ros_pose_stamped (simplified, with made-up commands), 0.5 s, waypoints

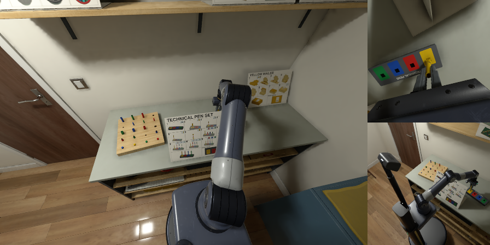R 647 -232 940, 0 0 -100, 16 99 0, 13. Base. Head -9 49. Camera 18 140 1598, 64 -11 -76, -16 -99 0
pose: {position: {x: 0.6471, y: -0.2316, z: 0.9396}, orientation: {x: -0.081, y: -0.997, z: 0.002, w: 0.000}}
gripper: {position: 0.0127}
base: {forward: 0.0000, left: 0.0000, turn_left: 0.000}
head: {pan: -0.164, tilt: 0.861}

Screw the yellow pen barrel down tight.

pose: {position: {x: 0.6470, y: -0.2322, z: 0.9387}, orientation: {x: -0.083, y: -0.997, z: 0.003, w: 0.000}}
gripper: {position: 0.0227}
